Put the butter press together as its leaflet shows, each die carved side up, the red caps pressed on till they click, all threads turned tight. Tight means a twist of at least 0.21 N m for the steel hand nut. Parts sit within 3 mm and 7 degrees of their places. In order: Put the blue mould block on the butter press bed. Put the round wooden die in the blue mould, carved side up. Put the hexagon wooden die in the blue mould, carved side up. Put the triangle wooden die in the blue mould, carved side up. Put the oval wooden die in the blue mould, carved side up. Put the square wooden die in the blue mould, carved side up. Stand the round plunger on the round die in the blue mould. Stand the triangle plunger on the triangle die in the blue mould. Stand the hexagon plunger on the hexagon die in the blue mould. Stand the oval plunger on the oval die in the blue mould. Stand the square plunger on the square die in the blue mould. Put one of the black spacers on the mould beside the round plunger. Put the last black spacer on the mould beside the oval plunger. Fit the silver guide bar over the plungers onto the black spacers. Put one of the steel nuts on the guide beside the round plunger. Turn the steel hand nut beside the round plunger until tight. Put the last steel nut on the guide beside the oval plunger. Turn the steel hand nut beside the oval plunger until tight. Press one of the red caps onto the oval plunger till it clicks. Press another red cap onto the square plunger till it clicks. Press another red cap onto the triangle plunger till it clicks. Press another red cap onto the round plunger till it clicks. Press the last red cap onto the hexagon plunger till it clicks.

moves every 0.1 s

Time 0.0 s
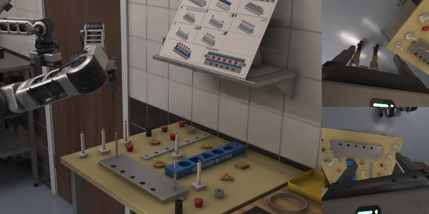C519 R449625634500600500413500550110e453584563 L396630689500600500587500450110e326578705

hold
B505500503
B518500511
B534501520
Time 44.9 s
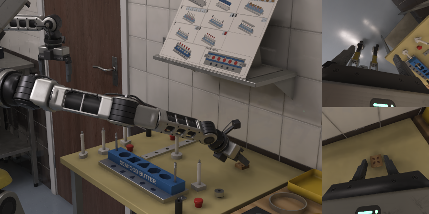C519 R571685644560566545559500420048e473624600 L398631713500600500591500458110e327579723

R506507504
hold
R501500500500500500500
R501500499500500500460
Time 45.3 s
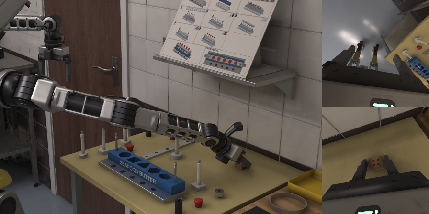C519 R573686645560566545560500420048e473627604 L398630713500600500591500458110e327579723

R500500500500500500460
R500500500500500500461
hold
R499499501
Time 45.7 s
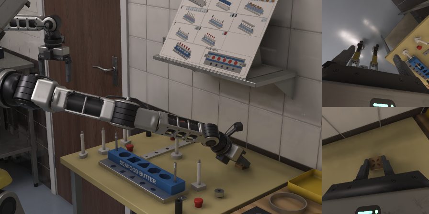C519 R573686645560566545560500420035e473627604 L398630713500600500591500458110e327579723

R498495500500498500500
R496491500500496500500
R486488500499492501500
R475488501499487501500
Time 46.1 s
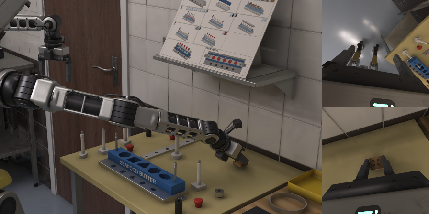C519 R570683645557567548565500424035e473623599 L398631713500600500591500458110e327579723

R466487499499484501500
R460487499499482502500
R459487498499481502500
R460488497499480502500
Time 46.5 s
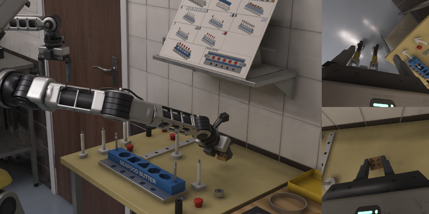C519 R554678645542568560582500442035e469613586 L398630713500600500591500458110e327579723

R462489496499480502500e490486479
R463489496498481502500
R465490496499481501500
R466491495499481501500
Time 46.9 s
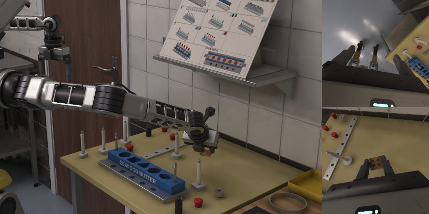C519 R540673643525570567593500464035e465607577 L398630713500600500591500458110e327579723

R468492495499481501500
R469494494499481500500
R469495494500481500500
R468496495501481501500
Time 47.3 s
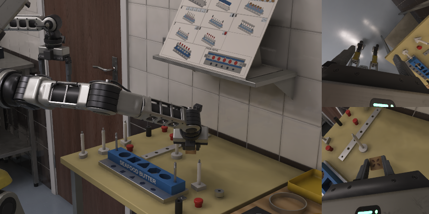C519 R526670640506571570600500491035e462604573 L398630713500600500591500458110e327579723

R468497495501482501500
R467498495501482500500
R465499495501482500500
R463500495501481500500
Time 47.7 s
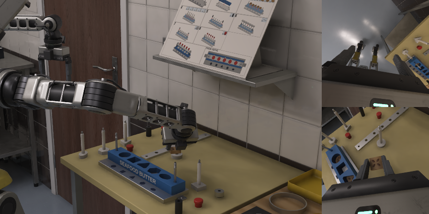C519 R510669638484570570598500522035e459602570 L398630713500600500591500458110e327579723

R461501495501481501500
R459502496502482501500
R457503496502482501500
R455504496502482501500
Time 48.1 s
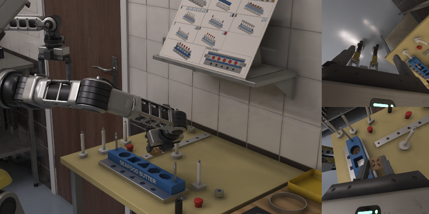C519 R492670636465568564588500548035e456600567 L398630713500600500591500458110e327579723

R459504496502485501500e493500492
R466505498501488501500
R479507499500492501500
R490510499500495501500
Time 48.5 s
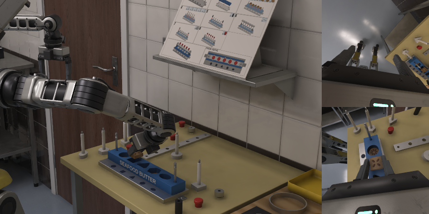C519 R477672635453566558577500563035e454600564 L398630713500600500591500458110e327579723

R497507500
hold
hold
R500502500
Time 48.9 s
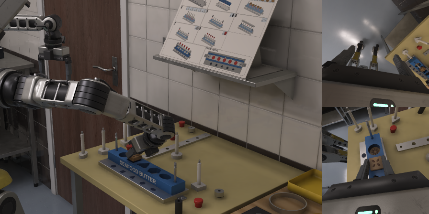C519 R477674635451566557576500565035e455601565 L398630713500600500591500458110e327579723

R500504500
R500505500
R500506500
hold
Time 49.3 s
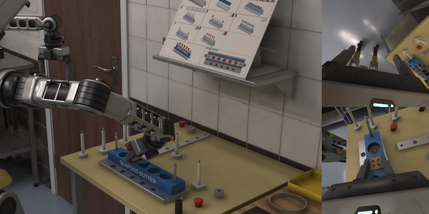C519 R477676635451566557576500565035e455601566 L398630713500600500591500458110e327579723

hold
hold
R500500500500500500510
hold
hold
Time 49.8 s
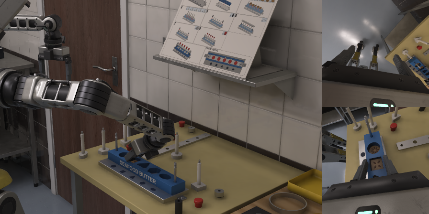C519 R477676635451566557576500565045e455601566 L398630713500600500591500458110e327579723

hold
R500499500
R501493501499501499500
R505486502498502498500
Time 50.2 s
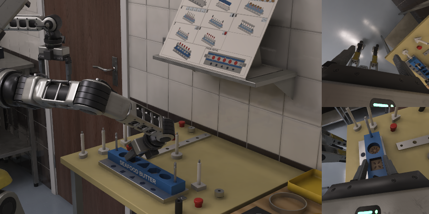C519 R477675635452567557577500564045e455601565 L398630713500600500591500458110e327579723

R517483507496505496500
R529482513495508495485
R538482519493511494500
R542482523491514493500
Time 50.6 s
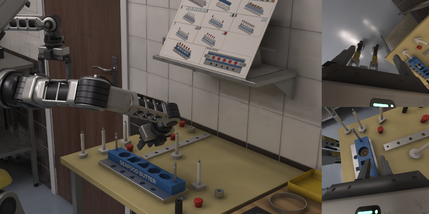C519 R488667640463574556583499555030e456599567 L398630713500600500591500458110e327579723

R542484527490515493500
R541487529489514494500
R542491530487512495500
R541495529487510496500
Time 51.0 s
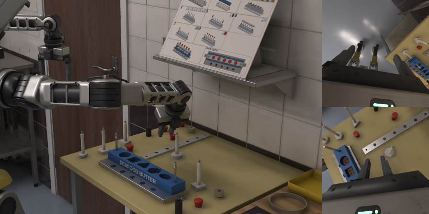C519 R506661652481586548593499538030e464603577 L398630713500600500591500458110e327579723

R532499522489509497500
R520501514491507497500
R509501507495503498500
hold
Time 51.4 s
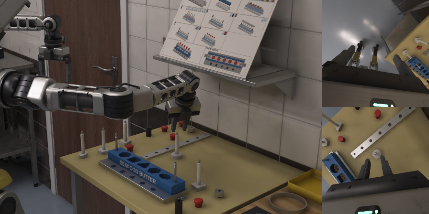C519 R516661659488592538596500529030e470613588 L398630713500600500591500458110e327579723

hold
hold
R499512505
R498523510499500500500
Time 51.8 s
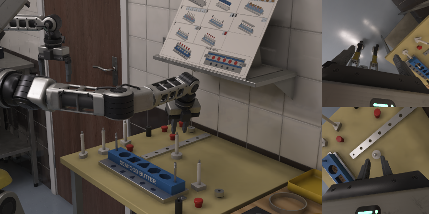C519 R516663660489592538596500529030e470613589 L398630713500600500591500458110e327579723

R497528511
R497527510
R497524509
R498519508
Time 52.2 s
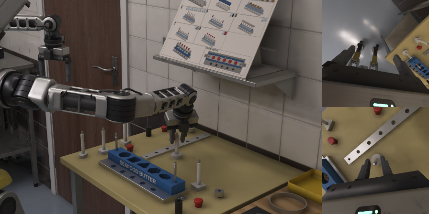C519 R515675665488592537596500529030e472617592 L398630713500600500591500458110e327579723

R499511505
hold
hold
R499499500500500500470
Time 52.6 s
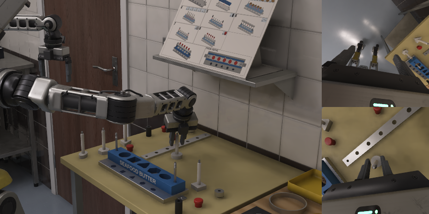C519 R514677666488592537596500529030e472618593 L398630713500600500591500458110e327579723

hold
R500500500
hold
R500499499
R498494498
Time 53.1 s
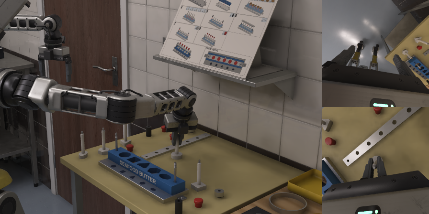C519 R514677666488592537596500529011e472618593 L398630713500600500591500458110e327579723

R494489496
R485486491501501500500
R474485485502502501500
R465482479501503501500
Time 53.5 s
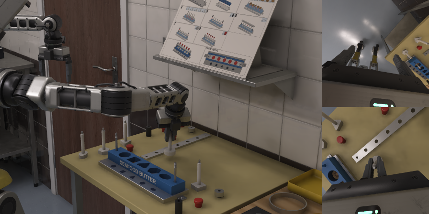C519 R508672662489592538596500527011e469610585 L398631713500600500591500458110e327579723

R460480476500504501500e477462465
R457480477500504501500e474467467
R455481480500504501500e472469471
R452486483499504500500
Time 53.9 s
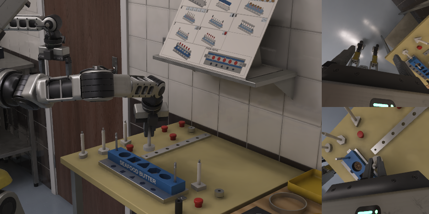C519 R490663652491592539598500521011e458595571 L398630713500600500591500458110e327579723

R451492486499503500500
R457498488499502500500
R466502490
R480507493
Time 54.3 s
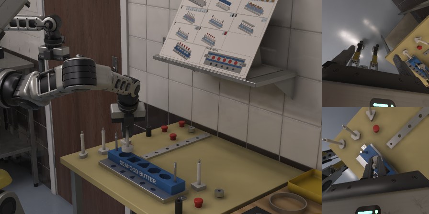C519 R470662646493592538598500518011e447585564 L398630713500600500591500458110e327579723

R491509497
R497506499
hold
hold
hold
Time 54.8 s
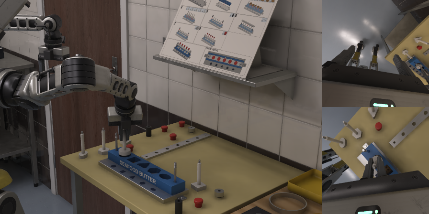C519 R469664646493592538598500518011e447585564 L398630713500600500591500458110e327579723

R500502500
R500505500
R500506500
R500506501
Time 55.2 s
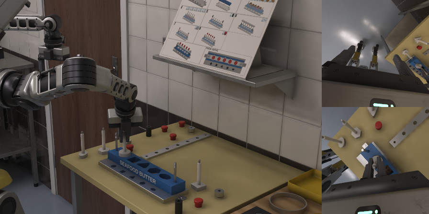C519 R469666646493592538598500518011e447585564 L398630713500600500591500458110e327579723

R500506500
R500505500
R500503500
hold
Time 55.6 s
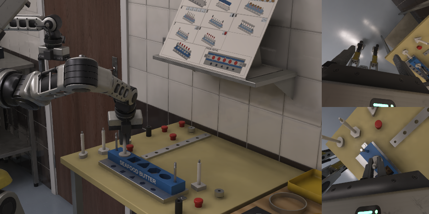C519 R469668646493592538598500518011e448585565 L398630713500600500591500458110e327579723

hold
hold
R500504500
R500507500500500500510
R500506500500500500509
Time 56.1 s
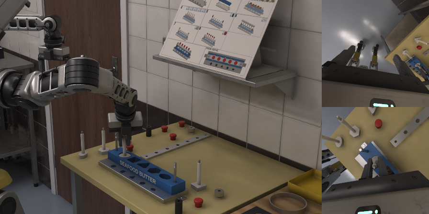C519 R469670646493592538598500518020e449586565 L398630713500600500591500458110e327579723

hold
hold
R500498500
R500486500
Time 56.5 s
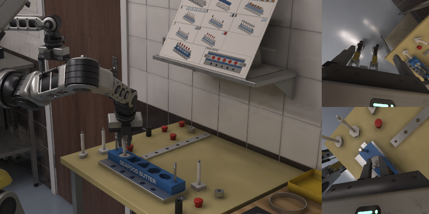C519 R469669646493592538598500518020e449586565 L398630713500600500591500458110e327579723

R500474500
R500468500
R500470502
R499481510501500500500
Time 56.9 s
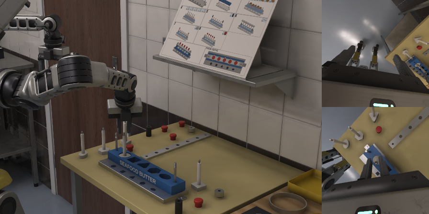C519 R469657647493592538598500518020e445583563 L398630713500600500591500458110e327579723

R499492520502500500500
R498499534502499501500
R497502545502497501510e535521525
R497504550501495500500e541534533
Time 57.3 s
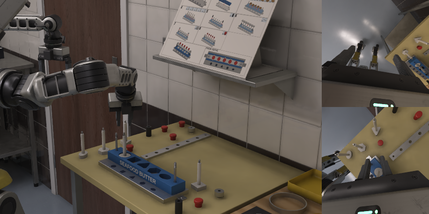C519 R468656660492591540598500520028e454588570 L398630713500600500591500458110e327579723

R497506551499494500500
R499508551498495500500
R501509548498496500500
R501509539
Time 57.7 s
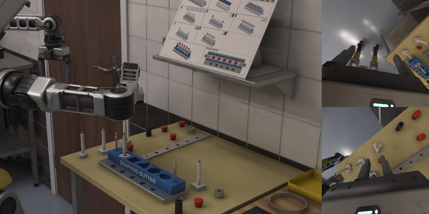C519 R467659681488592537596501528030e471613589 L398630713500600500591500458110e327579723

R500507527501499499500
R499504514
hold
hold
hold
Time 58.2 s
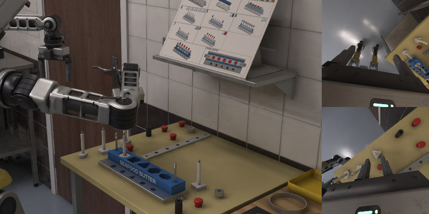C519 R467661689489592537596500528030e472623597 L398630713500600500591500458110e327579723

hold
R499512505
R498524510
R497529511
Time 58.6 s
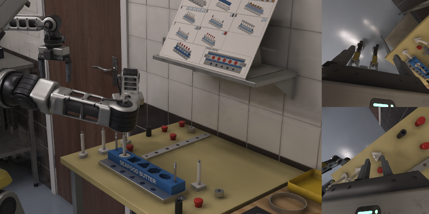C519 R466668691488592537596500529030e472626599 L398630713500600500591500458110e327579723

R497526511
R497523509
R498518508
R499511504
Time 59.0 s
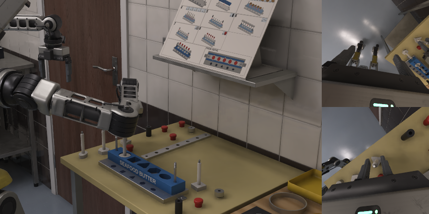C519 R465676695488592537596500529030e472632602 L398630713500600500591500458110e327579723

hold
hold
R500499500500500500470
hold
hold
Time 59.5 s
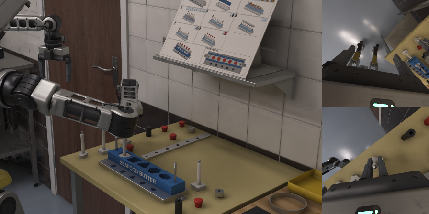C519 R465677695489592537596500529011e472632603 L398630713500600500591500458110e327579723

hold
R500498500
R501489498500499500500
R503479494499497500500
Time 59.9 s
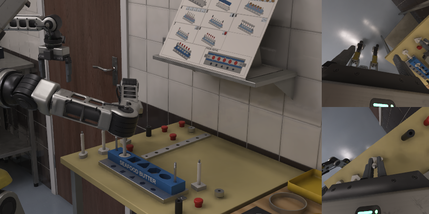C519 R465676695488592537596500529011e472631602 L398630713500600500591500458110e327579723

R508474484499496500500
R512475473499496501500
R516479462499496501500
R518484456499496500500
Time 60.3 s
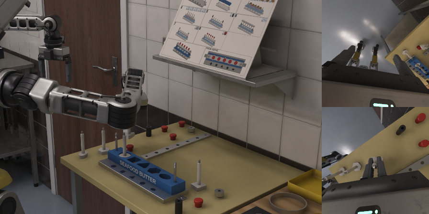C519 R469666686486592536594501534011e472619593 L398630713500600500591500458110e327579723

R517488453500497500500
R516492451500497500500e476437465
R515495450e473453470
R514497449501498500500
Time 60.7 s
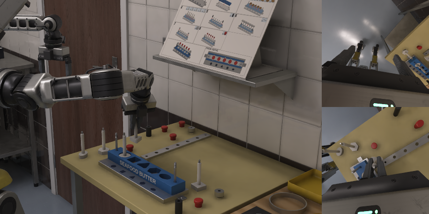C519 R478661663485592535592501538011e462594578 L398631713500600500591500458110e327579723

R513499449
R512499449500498500500
R510501449
R509502450500498500500
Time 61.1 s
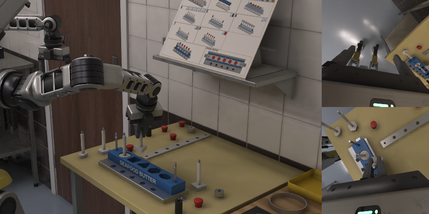C519 R482661643484592536592500540011e450585567 L398630713500600500591500458110e327579723

R508503456
R506504466499498500500
R504507479
R502509490
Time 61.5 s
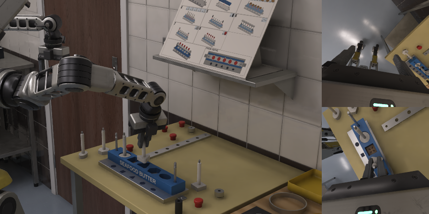C519 R485663626483592535590501543011e445584562 L398630713500600500591500458110e327579723

R500506497
R500502500
hold
hold
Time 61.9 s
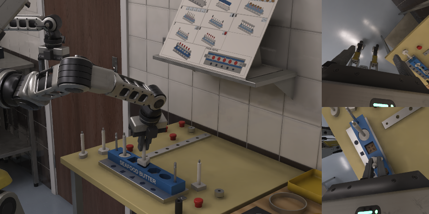C519 R486665625483592535590501543011e445585562 L398630713500600500591500458110e327579723

R500502500
R500504500
R500505500
R500505500
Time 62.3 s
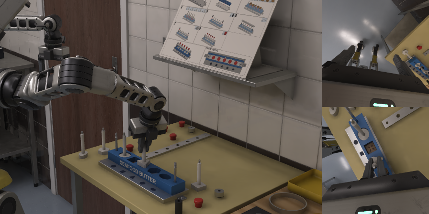C519 R486666625483592535590501543011e445585563 L398630713500600500591500458110e327579723

R500506500
R500506500
hold
hold
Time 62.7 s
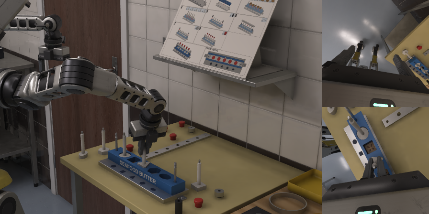C519 R486668625483592535590501543011e446586563 L398630713500600500591500458110e327579723

hold
R500504500
R500508500500500500510
R500506500500500500509
hold
